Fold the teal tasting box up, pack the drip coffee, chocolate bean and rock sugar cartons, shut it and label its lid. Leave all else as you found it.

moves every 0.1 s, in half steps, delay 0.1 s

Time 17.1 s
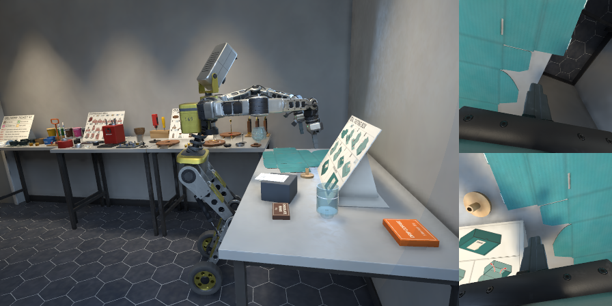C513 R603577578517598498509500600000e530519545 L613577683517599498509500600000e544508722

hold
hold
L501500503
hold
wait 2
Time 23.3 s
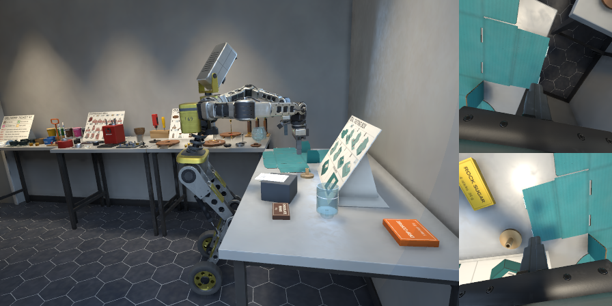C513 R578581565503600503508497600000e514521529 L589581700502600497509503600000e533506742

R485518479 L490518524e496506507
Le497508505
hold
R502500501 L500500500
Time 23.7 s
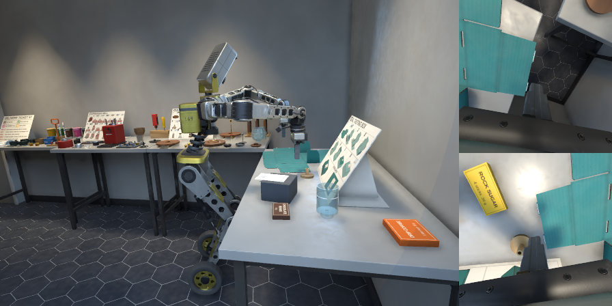C513 R575584561500600501509499600000e512521527 L587584704500600500509500600000e531507745

R502506501 L500506500
R500530500 L500530500
R500554500 L500554500
R502566501 L499566502
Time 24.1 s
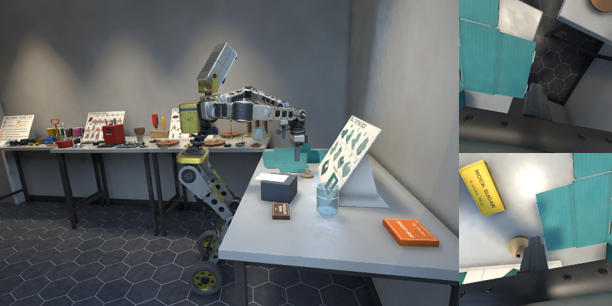C513 R575589561500600501509499600000e512522527 L587589704500600500509500600000e532508745

R502564501 L499564502
R499552502498498499500 L500552500e505532499
R500536500 L500536500500498500500e507528497
R501520503 L500520500
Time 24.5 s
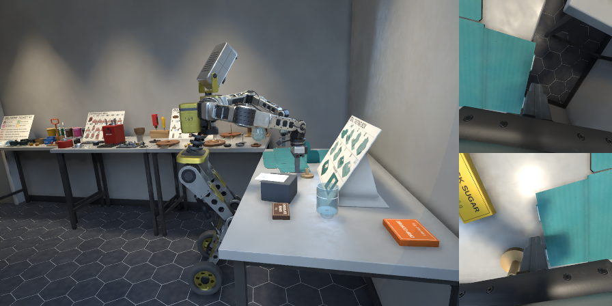C513 R575601561500600500508500600000e514527529 L587601705500600500508500600000e534515744

R499510502 L499510497
R500504504 L500504493
R501504510 L499502490
R501504514 L499500490
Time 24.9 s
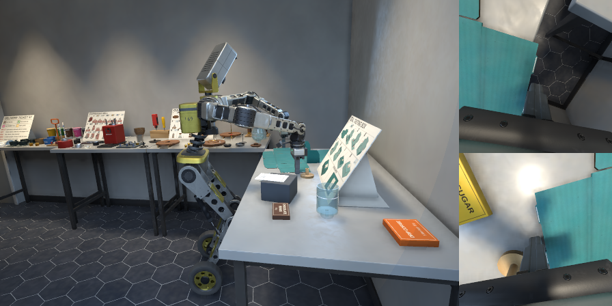C513 R575603561500600499508501600000e514528529 L587603704500600500508500600000e535518743

R501504514502500501500 L500500493
R500498512 L500494496
R499492509 L499488497
R500486507 L500484496
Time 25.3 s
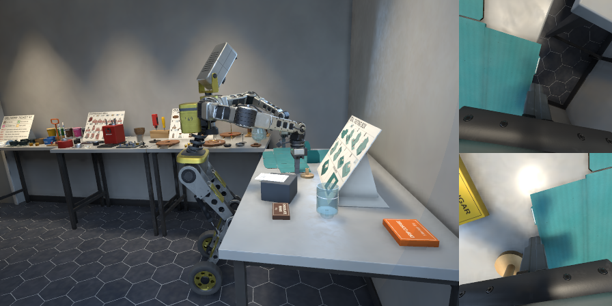C513 R576603563500600499508501600000e515528529 L587603703500600501507499600000e535517743

R500480507 L500480493
R501478510 L501478491
R500476512 L499476490497502501500
R501472514505500499500e499482497 L498474487493502500500
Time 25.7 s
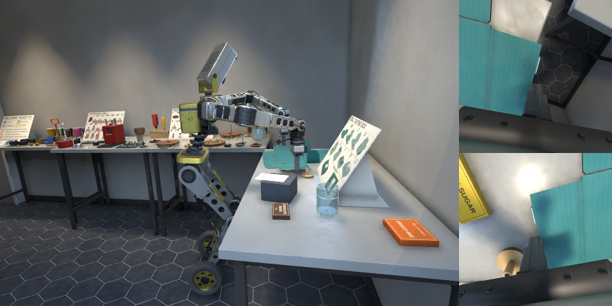C513 R576599563500600499508501600000e515527529 L587599702500600501508499600000e535516743

R501470517510500499500e496486495 L499472483490500501500e494488506
R503470523514498499500e493496496 L499472478487500502500
R502472527517498499500e496492495 L498472473486500501500
R504474533517500499500e498492499 L498474468483500501500
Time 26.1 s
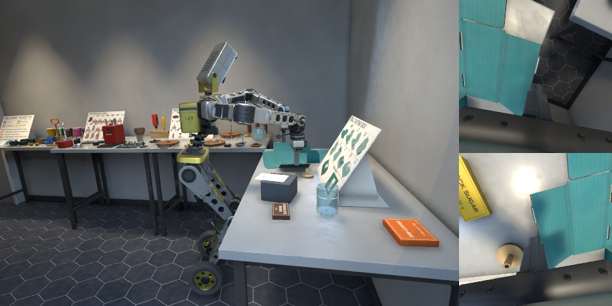C513 R576593566500600506508494600000e514525529 L586592700499600495508505600000e534513744

R503472537517500499500e498498499 L497474466481500500500
R504476544520498498500 L497476458481500500500
R504482547520498498500 L494482455480500502500
R505488550520500498500 L497488451480500502500
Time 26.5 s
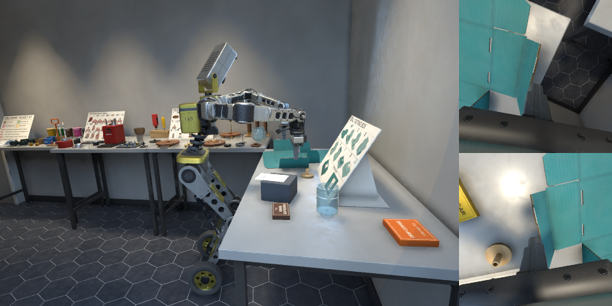C513 R576587573502598518508482598000e513524528 L586587692499598482508518598000e532513746

R504494551520500498500 L497492451480500502500
R504502551520500498500 L495496450480500502500
R504506551520500498500 L497504451480500502500
R503512549520500498500 L496512453480500502500
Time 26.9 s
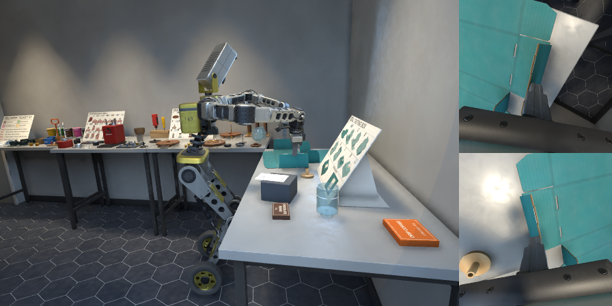C513 R577585583503595532508468595000e514525529 L585585682498595468507532594000e533515745

R503516546519498500500 L496516456483500501500
R502518539512498500500 L498518461490500501500e511510486
R501520533504500500500 L498518468495500501500
R502520527 L498518473
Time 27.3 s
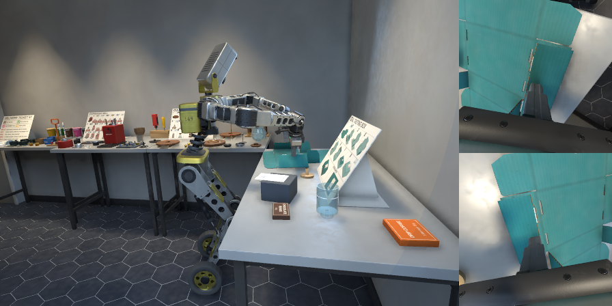C513 R578589593504591541507458591000e516529530 L584589673497591459507542591000e535519743

R501514522 L496514479
R501480510496500500500 L500480488505500499500
R499450502490500501500e506466501 L499450497510500499500
R500458500 L499458502508500498500e499472497
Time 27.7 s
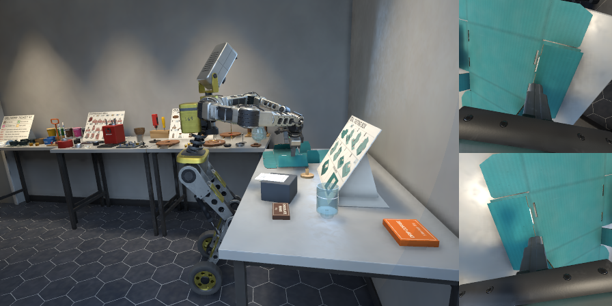C513 R578587596504592539507460592000e518529532 L584587669497592460507540591000e537519741

R500484500e502492504 L501486503e498482499
L502498501500500500500
L500502500
hold
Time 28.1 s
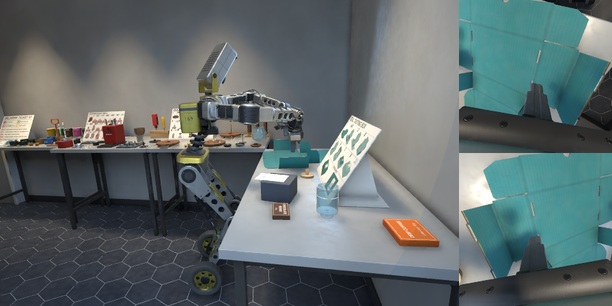C513 R578584596503593538508462592000e519526533 L584584670497593463507537592000e537515740

hold
R495500504497492498500 L502502489507500500517
R488500512495484497500 L503506479517500499540
R483498520494476494500 L506510466525500497540
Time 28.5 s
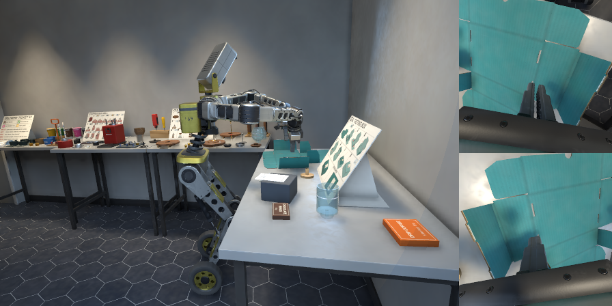C513 R577583597502593536503464593000e519526533 L584584668497594466507534594021e537515739

R479498523491470492500 L509516461532500498540
R477498523489468491500 L511536467534500497531
R476498525488468493500 L512558477533500496514
R475498527490468494500 L510562487524500496500e520520435
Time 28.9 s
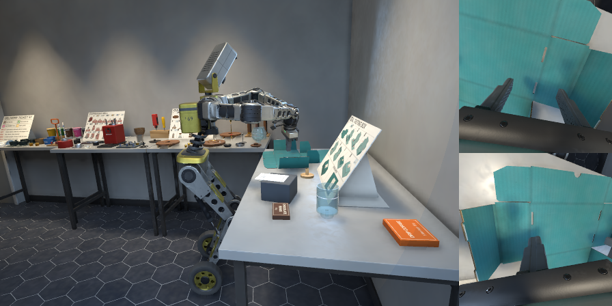C513 R572583602501595530481471594000e521525534 L586590661499599489508511599089e544512723

R476498525490468494500 L509554493515500498500e511518455
R476498525491468492500 L504540498508500498500e508518472
R477496526489468491500 L500532500503500499500e504514486
R477496526488468493500e517486517 L500528500e501512494
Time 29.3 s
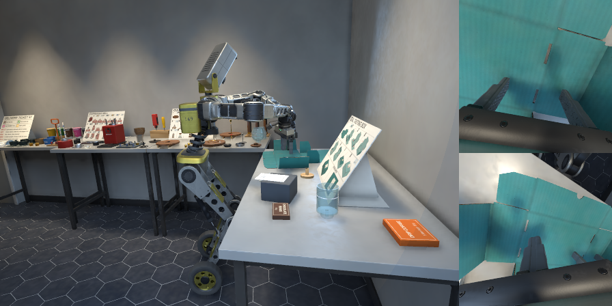C513 R567583607500597522457480588000e524524537 L588601660500600500508500600090e548516712

R477498526490468494500 L500524500e503516495
R476502525491466495500 L500522500
R474508524491466495500
R471512525493466496500
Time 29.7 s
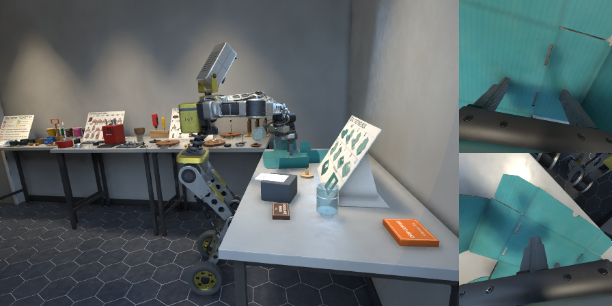C513 R561582613501599514435489575000e527521541 L588602660500600500508500600090e548518711

R468516525494466499500
R467518527494466499500
R467518527494466499500
R467518527494466499500
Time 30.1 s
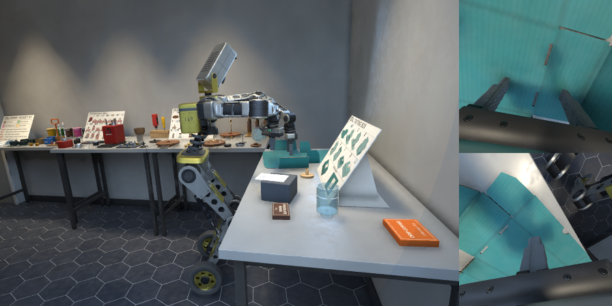C513 R554586619500600509417495556000e530522545 L588602660500600500508500600090e548518711

R468518525494466499500
R468518525496466500500
R467518527496466500500e519498527
R466518526494466499500
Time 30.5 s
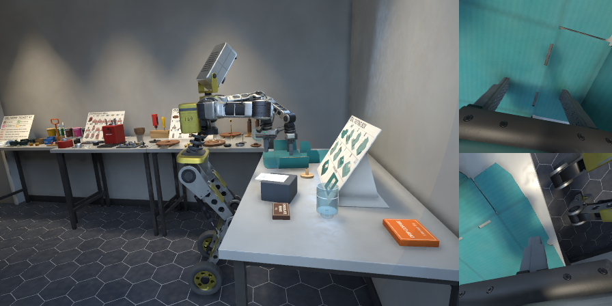C513 R546589624499600505406498533000e534524551 L588602660500600500508500600090e548518711

R468518525494466499500
R476516521496472500500
R485510514497482501500
R491504507497492501500
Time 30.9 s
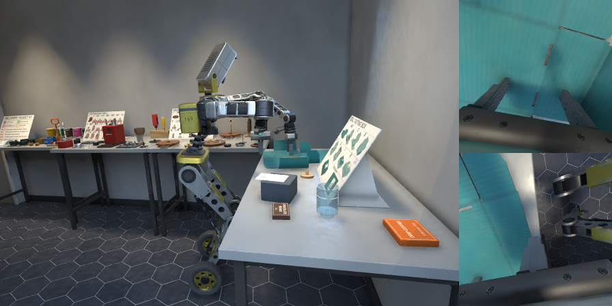C513 R539593629500600501401500510000e538524558 L588602660500600500508500600090e548518711

R499502502
hold
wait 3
R504502500
hold
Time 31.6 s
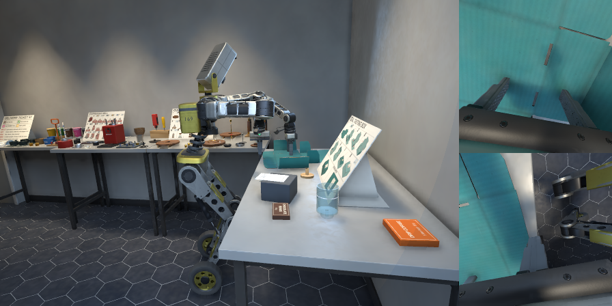C513 R538593630500600500400500508000e538524559 L588602660500600500508500600090e548518711

R504502500
hold
hold
hold
R502524501
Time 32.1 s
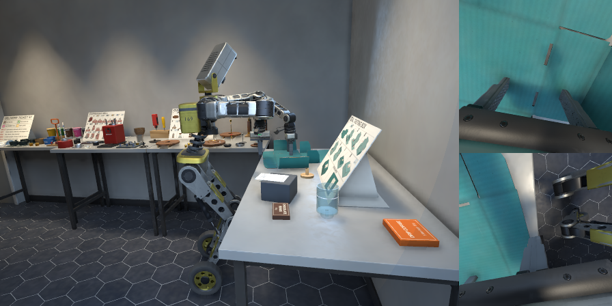C513 R539593630500600500400500508000e538524559 L588602660500600500508500600090e548518711

R501546503
R502546501500502500500
R503536499
R504524500
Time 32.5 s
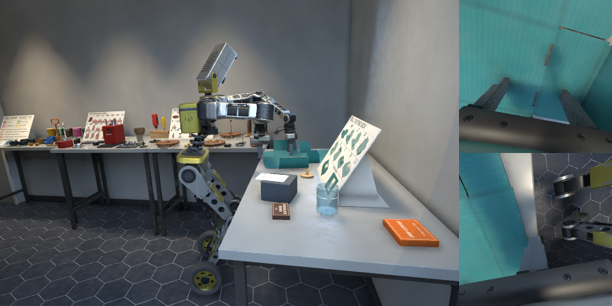C513 R539600630500600500400500509000e539528560 L588602660500600500508500600090e548518711

R506512501
R512506500
R517506499
R520506498
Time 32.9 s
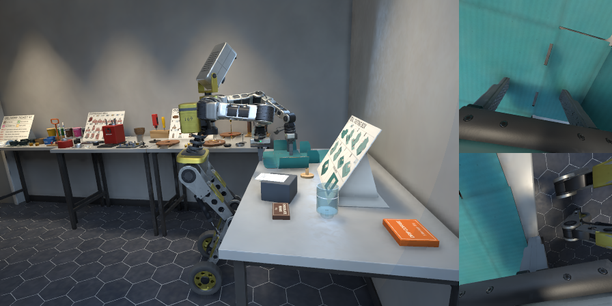C513 R539603630500600500400500509000e538530561 L588602660501600500508500600090e548518711

R517506499
R515504498
R513502498
R513498498
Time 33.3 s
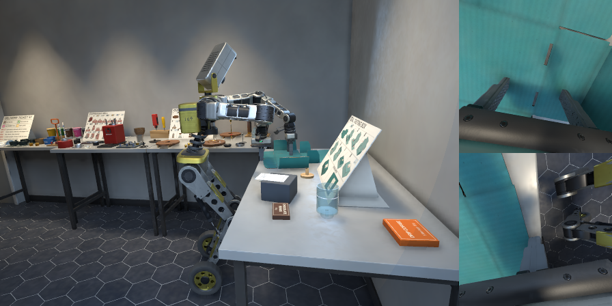C513 R540603630499600500400499509000e538530560 L588602660501600500508500600090e548518711

R513492498
R512486500501500498500
R512482500
R513480501
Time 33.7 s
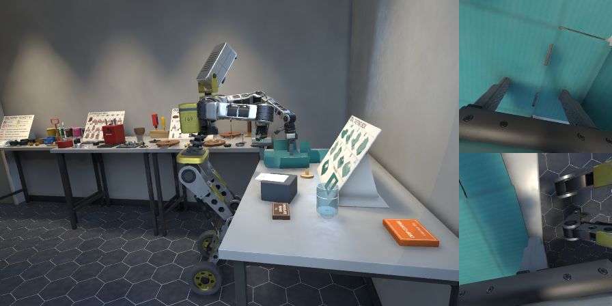C513 R541602630499600500400499509000e538529560 L588602660501600500507500600090e548518711

R514478499
R516474500500500493500
R521472501500500488500
R522472502501500487500e501470498
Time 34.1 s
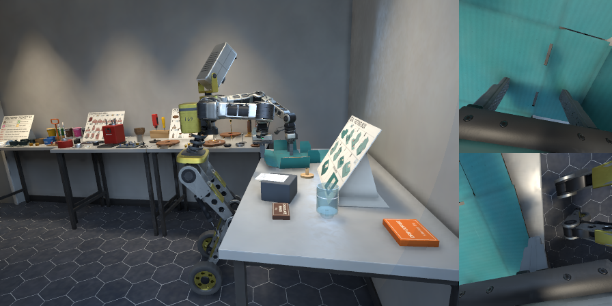C513 R542598630500600499400500509000e538527560 L588602660501600500507500600090e548518711

R525474501501502487500e502476501
R521482501499502490500
R515492502
hold
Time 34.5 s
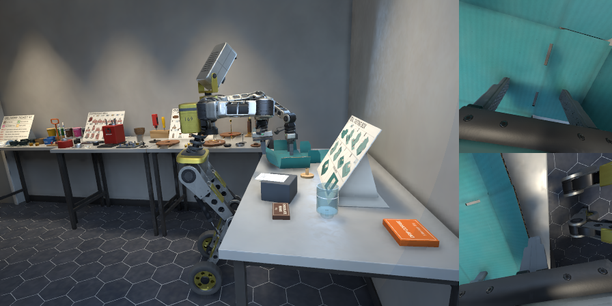C513 R544593629507600499401507509000e538523560 L588602660501600500507500600090e548518711

R511498502502500497500
hold
R513498501
R526488499501498491500
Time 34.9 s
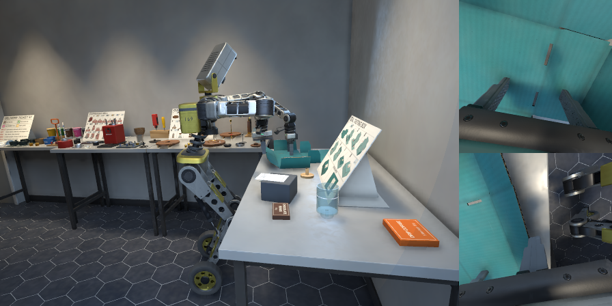C513 R545593629507600499401507509000e538523560 L588602660501600500507500600090e548518711

R541478494500496484500
R550476495499498478500
R551482496499500478500
R554490495499500478500
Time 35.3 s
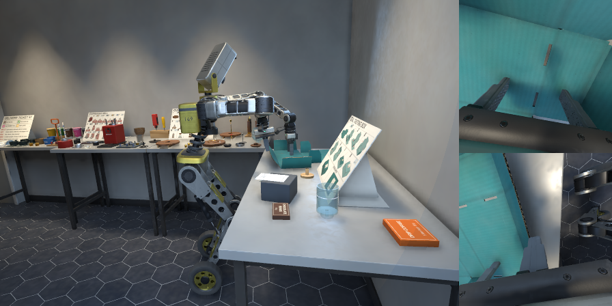C513 R551588629518598498402518507000e538520559 L589602660501600500507500600090e548518711

R554496495498500480500
R554506495498502480500
R551514496500502481500
R547520496499500483500
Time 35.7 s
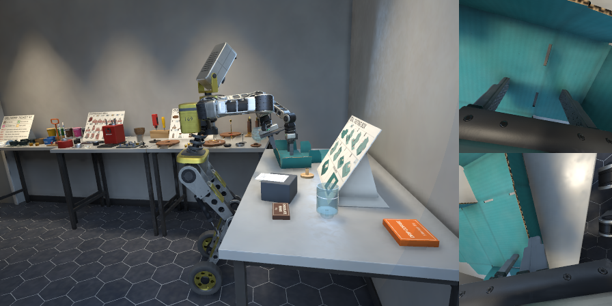C513 R561586628533595498406533507000e538518559 L589602660501600500507500600090e548518711

R544526496498500485500e504504509
R540534496499500490500e504510512
R535538496499500497500
R528542496
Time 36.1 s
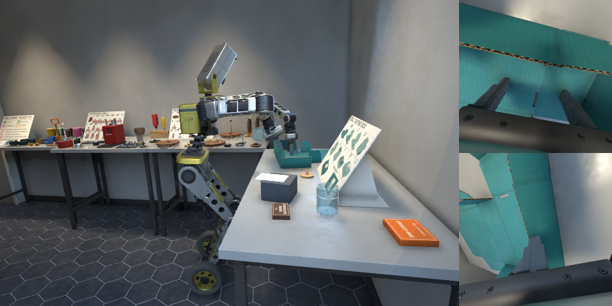C513 R571588627544590497410544507000e538519560 L589602660501600500507500600090e548518711

R521544496
R520538498
R518544497
R518550497
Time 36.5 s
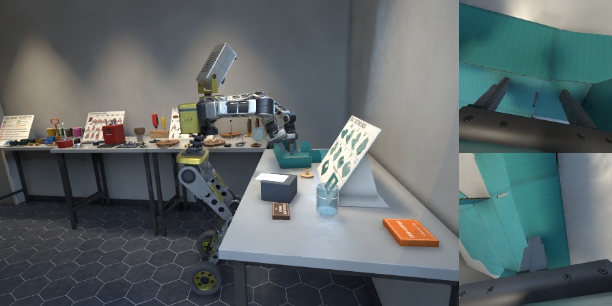C513 R574594627544590498410544507000e539522561 L589602660502600500507500600090e548518711

R515552498
R514550497
R510544495
R504524486
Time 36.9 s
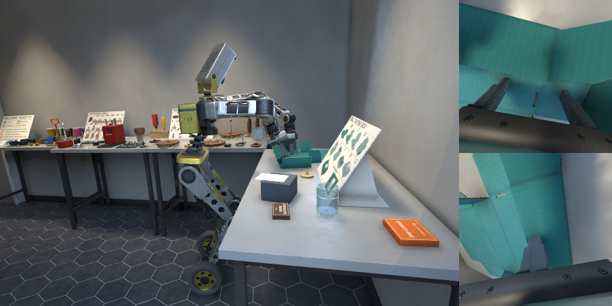C513 R576595627544590497411544507000e539524561 L589602660502600500507500600090e548518711

R498500473
R487470455501506505500
R484448446505514503500
R482450452511524504500
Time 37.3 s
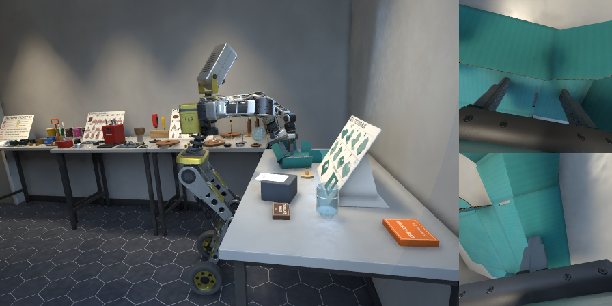C513 R574591621542591498410542510000e537522556 L588602659501600500507500600089e548518711

R482462464516530508500e471480455
R483470466517532506500e470484456
R483472466517532506500
R482472468519534507500
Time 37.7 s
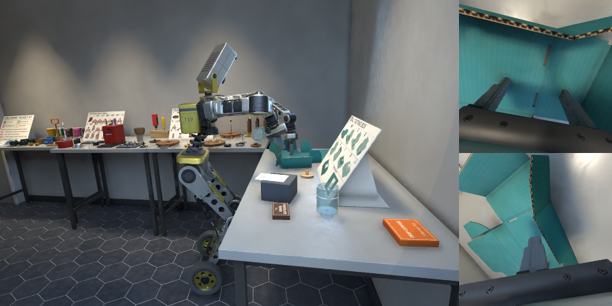C513 R569583613538592501413536534000e530518545 L588602659501600500507500600089e548518711

R482474468517534506500
R479484469515534507500
R475492471512536507500
R473498472509536505500
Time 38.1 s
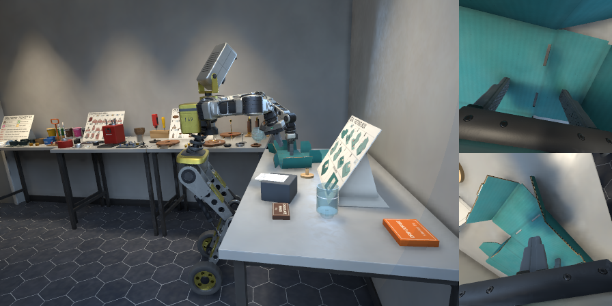C513 R565578606534594503424526560000e523517537 L588602659501600500507500600089e548518711

R473500472507536504500
R473500472508536507500
R470502473508536507500
R470502473509536505500e475498483
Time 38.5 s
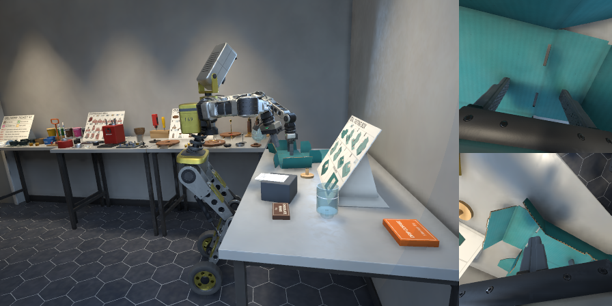C513 R558577599531595500443518580000e518518532 L588602659501600500507500600089e548518711

R472502474509538505500e475494483
R475504480508538502500e480504486
R478508487509536501500e482508487
R480510490510536499500
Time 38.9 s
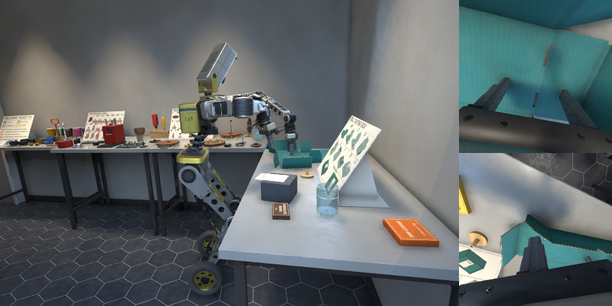C513 R552578594529596498468511594000e513518528 L588602659501600500507500600089e548518711

R481510493511536497500
R483508494509536496500
R483508494509534496500
R486508496508528498500
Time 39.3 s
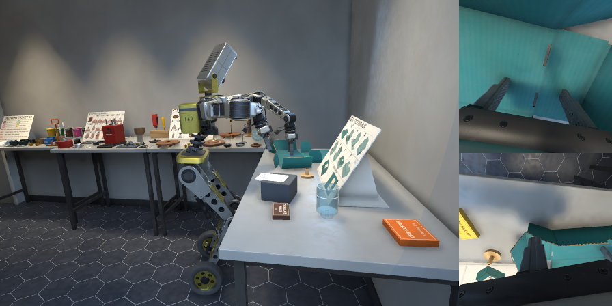C513 R547579593530595498495504600000e510520526 L588602659501600500507500600089e548518711

R490506497507520500500
R497504498503510499500
hold
R500502500500500500500
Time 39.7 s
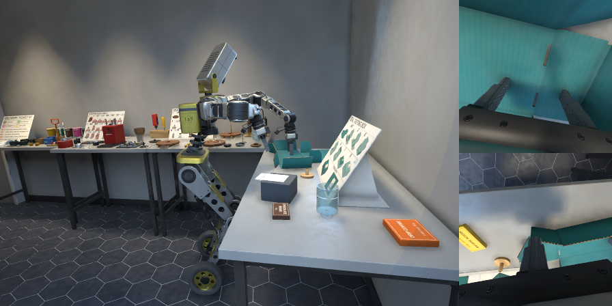C513 R545580592531595498507500600000e508521524 L588602659501600500507500600089e548518711

hold
R502508501
R503546499499498497500
R507586497500496493500
